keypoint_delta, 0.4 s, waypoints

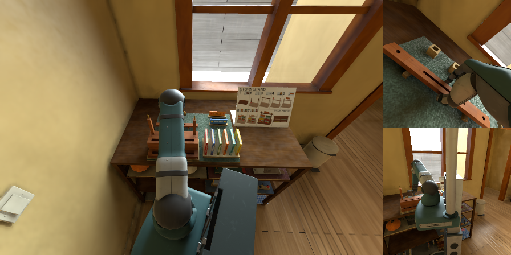R -112 805 784, -7 100 0, 3 0 100, 16, tips 15 25 124, 16 67 125, 6 43 74. Base. Head -70 47. Camera 843, 0 73 68, 100 0 0

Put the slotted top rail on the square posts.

R500500500500500515500500484t501515496i502484496m500500498 B500500500
